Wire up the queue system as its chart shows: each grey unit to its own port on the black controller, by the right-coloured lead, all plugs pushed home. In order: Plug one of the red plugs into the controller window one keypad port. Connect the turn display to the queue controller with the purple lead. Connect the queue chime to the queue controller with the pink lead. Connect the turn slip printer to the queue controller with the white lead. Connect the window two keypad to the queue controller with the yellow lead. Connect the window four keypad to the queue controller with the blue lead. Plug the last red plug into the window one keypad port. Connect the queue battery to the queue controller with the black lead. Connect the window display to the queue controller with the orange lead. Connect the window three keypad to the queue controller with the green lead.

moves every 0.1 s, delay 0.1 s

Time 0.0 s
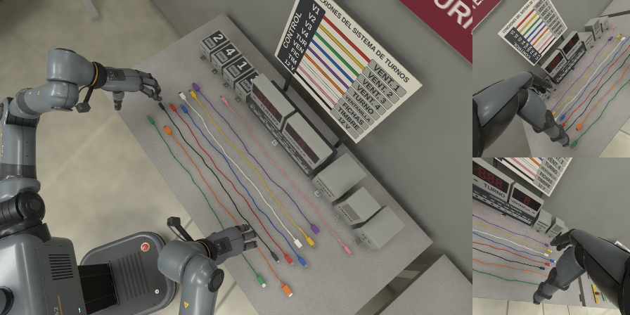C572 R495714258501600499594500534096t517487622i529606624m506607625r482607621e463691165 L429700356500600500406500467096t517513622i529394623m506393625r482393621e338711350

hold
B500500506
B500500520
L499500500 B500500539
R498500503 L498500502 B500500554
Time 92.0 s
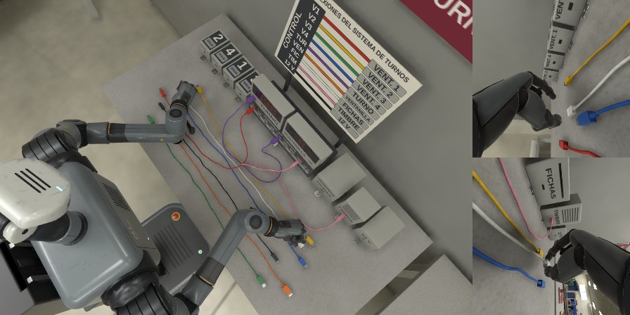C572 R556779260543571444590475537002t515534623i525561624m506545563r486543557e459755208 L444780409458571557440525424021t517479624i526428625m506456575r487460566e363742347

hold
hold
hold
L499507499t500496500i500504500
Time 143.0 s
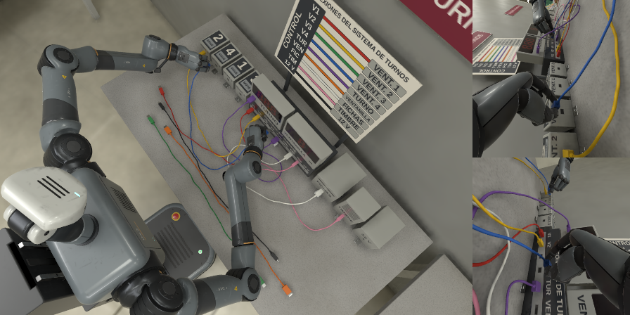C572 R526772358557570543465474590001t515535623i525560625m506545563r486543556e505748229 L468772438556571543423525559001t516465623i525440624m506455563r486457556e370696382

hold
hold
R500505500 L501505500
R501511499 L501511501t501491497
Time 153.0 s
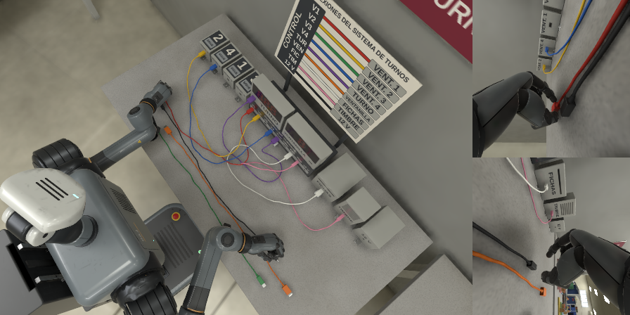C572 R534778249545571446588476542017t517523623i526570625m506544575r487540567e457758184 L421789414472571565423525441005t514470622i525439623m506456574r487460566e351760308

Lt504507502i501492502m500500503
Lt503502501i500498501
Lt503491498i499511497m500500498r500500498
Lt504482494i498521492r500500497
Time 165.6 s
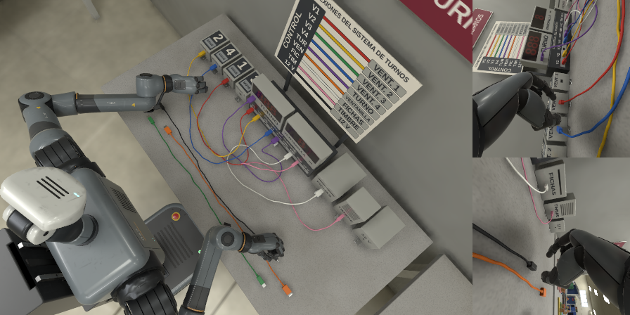C572 R534778249545571445588477542017t517523623i526570625m506544575r487540567e457758184 L462770411538571559408529525017t516477624i526431625m506457575r487460566e342724361

L466499489501471501500
L467499488501472501500
L467499488500472501500
L467500488500472502500
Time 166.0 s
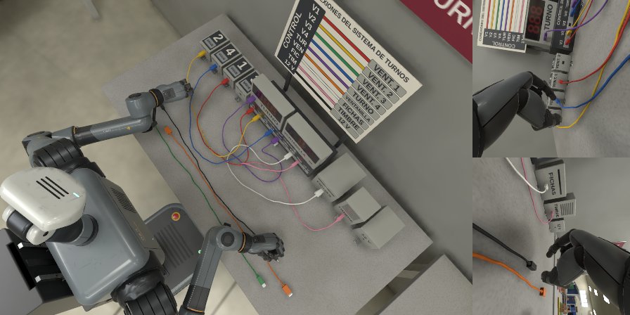C572 R534778249545571445588477542017t517523623i526570625m506544575r487540567e457758184 L446770406510571570405528486017t516477624i526431625m506457575r487460566e337744336

L467501488500471502500
L469501488500471501500
L472502488500472501500
L475508490500474501500e519513474
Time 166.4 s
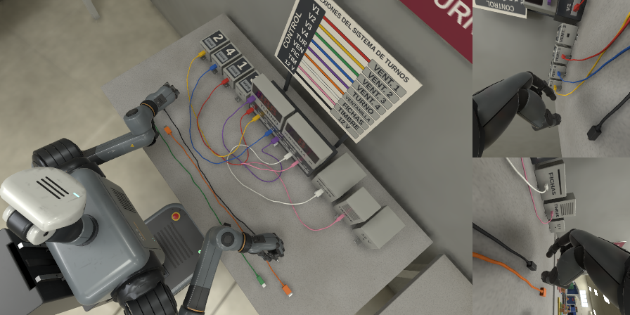C572 R534778249545571445588477542017t517523623i526570625m506544575r487540567e457758184 L430770401480571567418526448017t516477624i526431625m506457575r487460566e343755316

L478515491500477502500
L486521495500483502500
L497524498500489501500
L502517499500494500500
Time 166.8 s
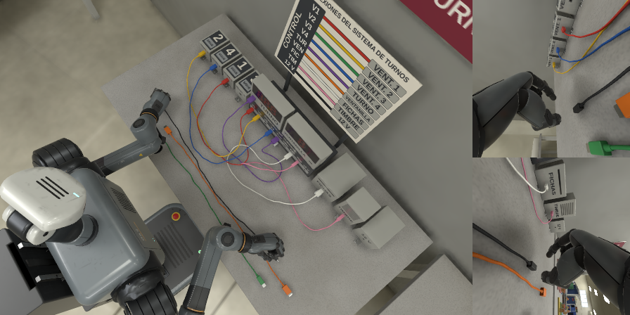C572 R534778249545571445588477542017t517523623i526570625m506544575r487540567e457758184 L422777397460570558437525427017t516477624i526431625m506457575r487460566e349759306

L502508500
L501503500
hold
hold
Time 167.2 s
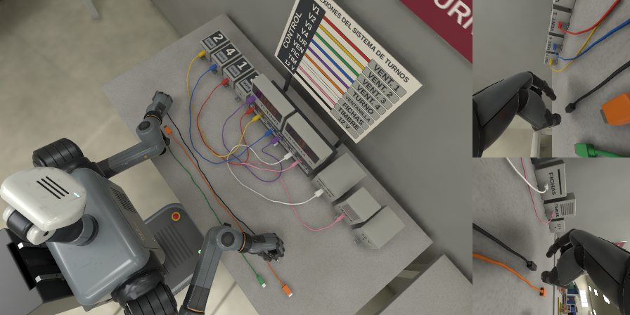C572 R534778249545571445588477542017t517523623i526570625m506544575r487540567e457758184 L422780397458570557439525424017t516477624i526431625m506457575r487460566e352761305

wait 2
R500507499500501499500t500504500i500495500 L499506501500499500500t500495500i499505500
R500513498i500494500 L498513503t501496499i500504499
R500516498t500504500 L498516504t501488498i499512497m500500498r500500498
R500517499501500500500t499500500 L499516503t500497500i500502500m500500501r500500501
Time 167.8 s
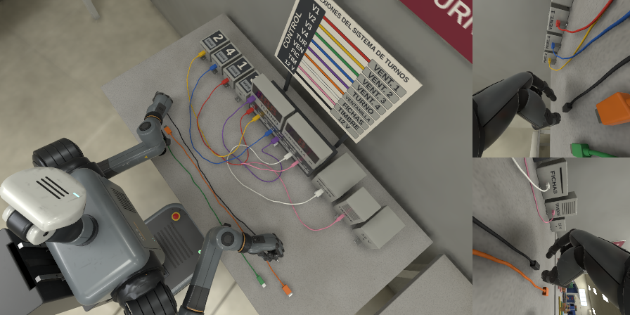C572 R534780249545570445588476541013t517525623i525566625m506544575r487540567e456758184 L422783398457571557440525424012t517474624i525434625m506457575r487460566e352761305

R500515500t500505499i499494498m500500499r500500499e501499498 L499515501t500494499i499506499m500500499r500500499
R500512500t500501500i500500499m500501500r500500501 L500512500499500500500t499503501i500496501m500500501r500500501
R501506500i500498499r500499500 Lt500502501i500497501
Rt503504499i500496499m500500498r500500498 L500504500t502505501
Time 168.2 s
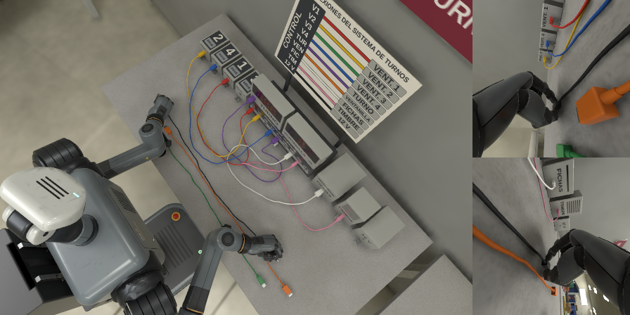C572 R534786249546570446588475541007t515529623i525561624m506544574r487540566e456758183 L421789398457571556440524424003t515468622i525440624m506457574r487460566e352761305

R501504500t503508498i499490497m500500497r500500497 Lt503506502
Rt503510498i499490497r500500497 Lt503507502
Rt503504500i500496499m500500497r500500497 Lt504508502
Rt502503500i500494499m500500497r500500497 Lt503501502i500505500
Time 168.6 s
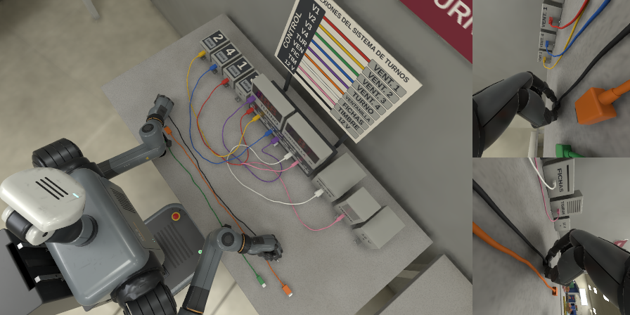C572 R534787249546570446588475541001t515534622i525558623m506544572r487540564e456758183 L421789398457571556440524424005t514467622i525436625m506457575r487460566e353761305

Rt502509498i499488496m500500497r500500497 Lt503499501i500506500
Rt503512496i499485494m500500497r500500497 L499503500t502498501i499506500
Rt503515495i499483493m500500497 Lt502497501i499506500
R500503499i499482493m500500497r500501497 Lt502496500i499507499
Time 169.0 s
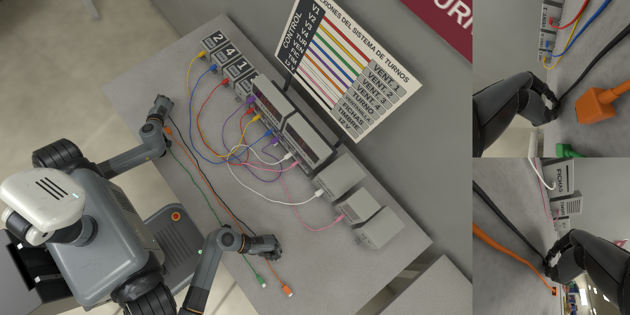C572 R534787249546570446588475541000t515534622i524557623m506544569r487540561e456758183 L421789398457571556440524424002t515466623i525439626m506457575r487460566e353761305

Rm500500497 Lt502498499i499505498
R500502499m500500497 L499502501t503491497i499512495m500500499r500500499
R500499499t504516495i498482492m500501498r500501499 L499499501t504483494i499519492m500500497r500500497
R500495499 L499495501t504480492i498522490
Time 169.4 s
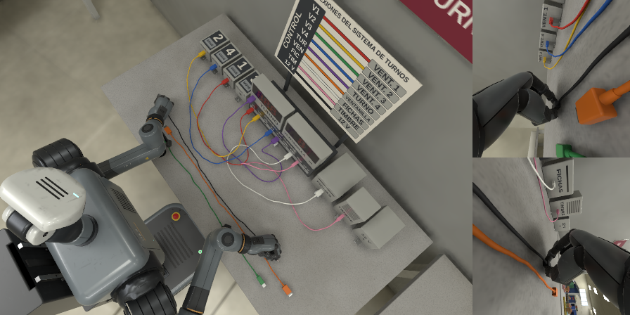C572 R534787249546571446587475541000t514535622i524556624m506544565r487541558e456758183 L421789398457571556440524424000t515465623i525441625m506457574r487460566e352761305

R500489500t505515495i499484493r500501499 L500489500t504482493i499519491m500500497r500500497
R500485500t504509498i499490497m500500499r500501499 L500485500t504488496i499513495m500500497r500500497
R500485500t504506499i499493498 L500485500t504492498i499509497m500500497
R500488500 L500488500t505492498m500500497r500500497
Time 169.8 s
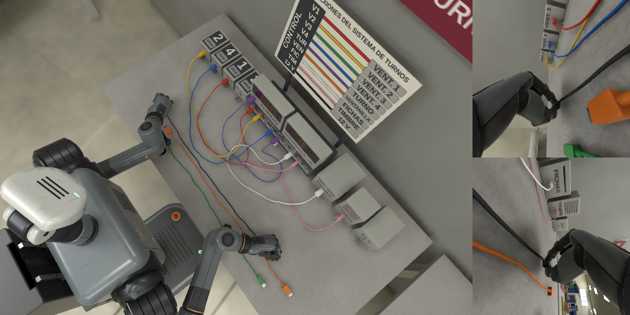C572 R534783249545571446588475541000t514534622i524556624m506545564r487542557e456758183 L421785399457571556440524424000t513464623i524443625m506456571r487460562e353761305

L500493500m500500497r500500497
R500498500 Lm500500497
Lt503491498m500500497r500499498
hold
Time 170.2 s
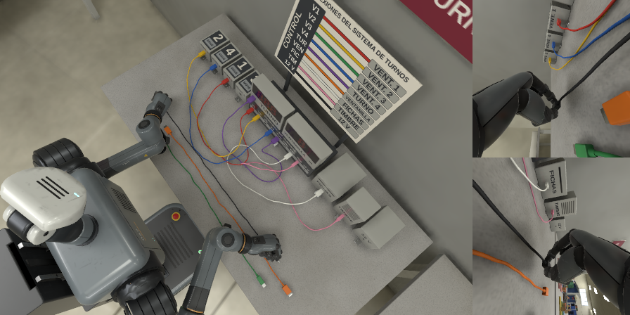C572 R534779248545571446588475541001t515533623i524556624m506545563r486543556e456758183 L421782399457571556440524424000t515465623i524442625m506456567r487460559e353761305

hold
Lm500499498r500499499
hold
hold
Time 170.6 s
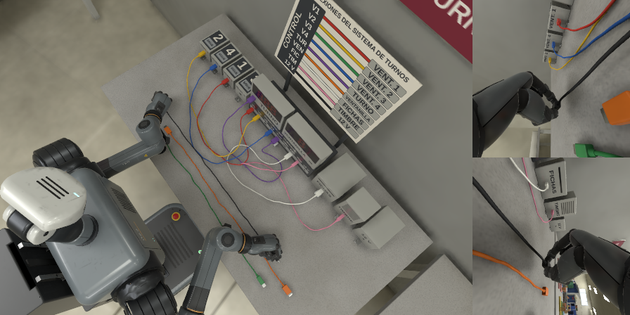C572 R534779249545571446588475541001t515533623i524556624m506545563r486543556e456758183 L421782399457571556440524424000t515465623i524442625m506456565r487459558e353761305

hold
hold
hold
hold
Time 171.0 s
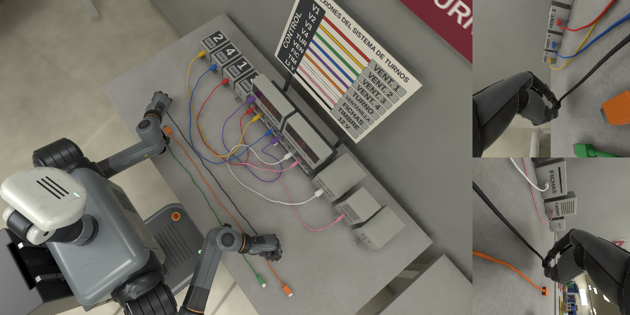C572 R534779249545571446588475541001t515533623i524556624m506545563r486543556e456758183 L421782399457571556440524424000t515465623i524442625m506455563r487458557e353761305

hold
hold
hold
R502495497500499500500 L502489496500501500500
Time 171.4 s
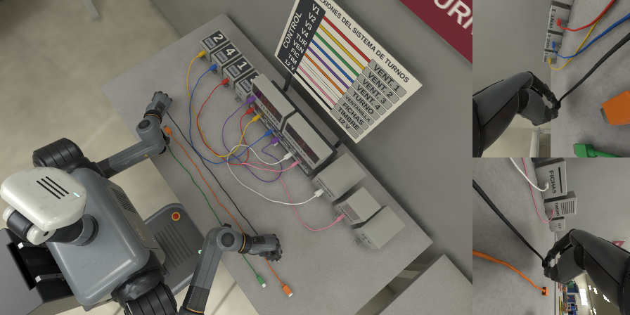C572 R534779249545571446588475541001t515533623i524556624m506545563r486543556e456758183 L421782399457571556440524424000t515465623i524442625m506455563r487458557e353761305

R504489494500497500500 L507477491500503500500e499500503
R509483492501495501500 L519469484500506500500e503502506
R515481491501493501500 L531467478500510500500
R519486493501489501500t501508498 L541471475500514500500t501491497r500499499
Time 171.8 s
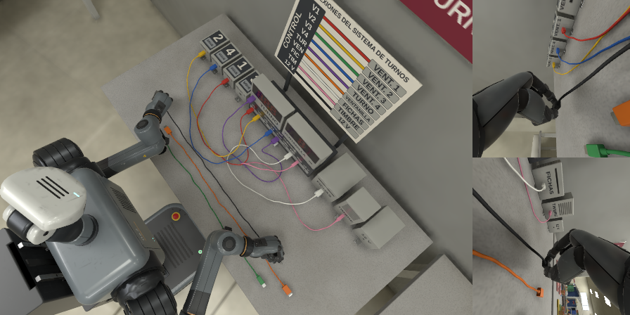C572 R536775247547571448586476545001t515533623i524556624m506545563r486543556e457756180 L425773395460571558436524427000t515465623i524442625m506455563r487458557e353761307

R520492496501485502500t501510497i499490496 L548476474500516500500
R522496498500483502500t501508498i499492497e511477475 L550479473500516500500t502489496i499512495
R523498499500482501500t502510497i499490496e513475476 L550480473500517500500t503490497i499511496
R525499500501482501500t503512496i499488495 L550481473500517500500t504488497i499513495
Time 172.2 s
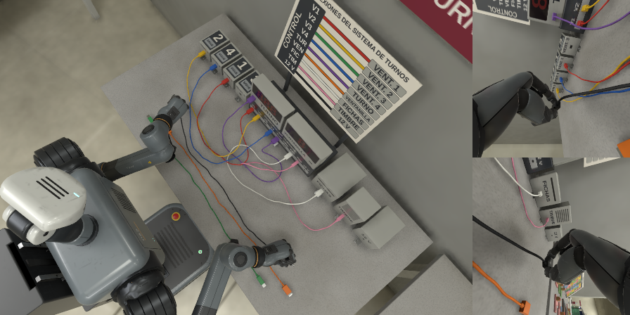C572 R545771245555573459575478562001t514533623i524556624m506545563r486543556e461748171 L446762384474571566421524443000t514464623i524443625m506455563r486457556e362764311

R527499500501482502500t504514496i499486494 L550482472500517500500t504486496i499514495
R529500500501482502500t504516495i499484493 L548486467499517500500t504488496i499512495e528504513
R529500500501482501500t505517494i499482492 L545490462499518500500t504486495i499514494
R528499500501482501500 L540494457500517500500t505485495i499517493
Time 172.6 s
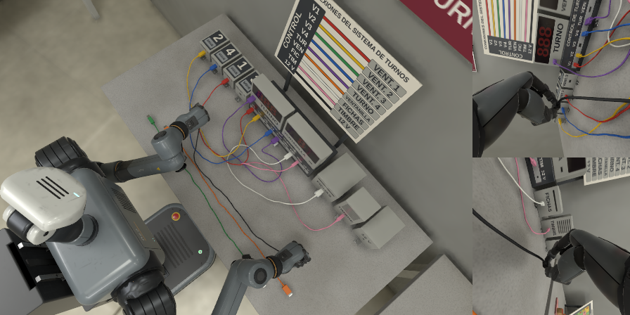C572 R557770247562574475556479580000t514534622i524556624m506545563r486543556e467737163 L468755371491571570409523465000t513464623i524443625m506455563r486457556e374767318

R528499500501482502500t505518494i498481491 L538498453500517500500t505482494i499518492e516501508
R529499500501482502500 L539503455499518500500t505481493i498520491e516498519
R530499501501482501500 L543508460499518500500e520498518
R530499502501482501500 L548513467499517500500t506481493
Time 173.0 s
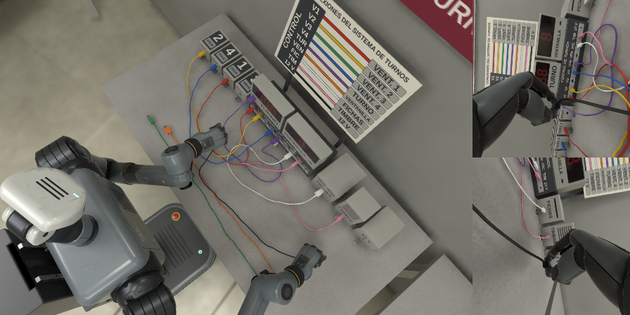C572 R569770248565576493533480592000t513534622i524555624m506545563r486543556e478723159 L487753351509570570403523490000t513464622i524443625m506455563r486457556e383767322

R529499502501481502500 L551515472499517499500e527495518
R529499502501481502500 L552516474499517499500e528492525
R529498503501482501500t507519494 L552517477499517500500e529491519
R527497503500483501500 L549517479499517500500e529491514
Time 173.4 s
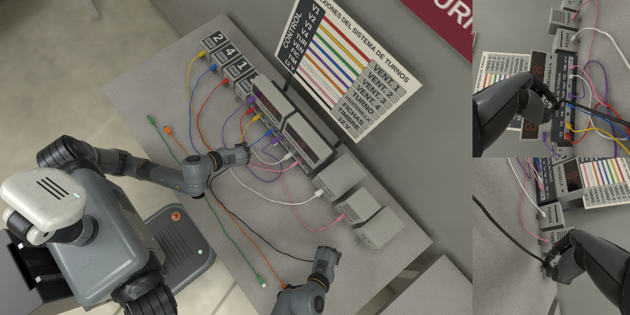C572 R581771250562578512506480598000t513534622i524555624m506545563r486543556e493705162 L509759338526571566404522514000t512463622i524443625m506455563r486457556e395765330

R525497501500485501500e528483523 L546516478499516499500e529487520
R523498500501485501500 L546516478499515499500e531484520
R520502503501483501500 L549516478499516500500t508481493e536478521
R522503507501485499500 L552517480499517500500e538476517
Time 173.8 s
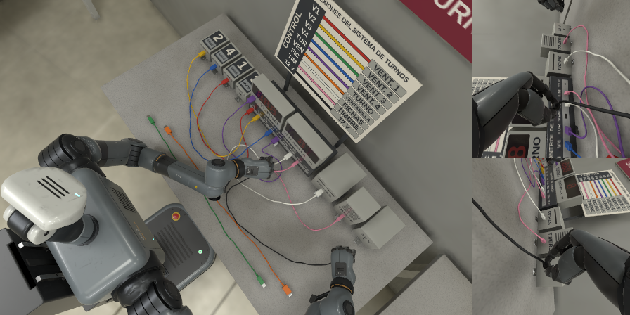C572 R592770251556578526484479596000t513535623i524555624m506545563r486543556e506698172 L530766328540571558409522535000t512463622i524443625m506455563r486457556e409760337

R523505511503490496500 L553518486499517500500e540471516
R520505512504494494500 L544515495499513500500e534474512
R514504509503496495500t508517494i499483492 L531509508499507500500
R507501505502497496500t507510497i499489496 L517504510499504499500
